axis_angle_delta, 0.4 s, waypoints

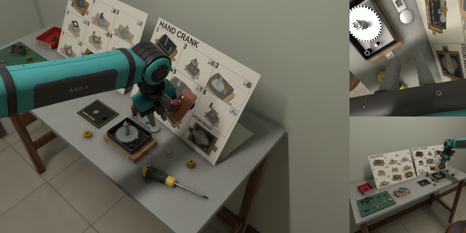R 624 124 923, 12 11 -99, 99 7 12, 27. Base. Camera 346 -488 1602, 34 62 -71, 88 -48 0

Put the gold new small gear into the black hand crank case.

position: 5.2 -11.4 -6.0; rotation: -0.31 0.44 -0.84 16.7
base: 0.0 0.0 0.0
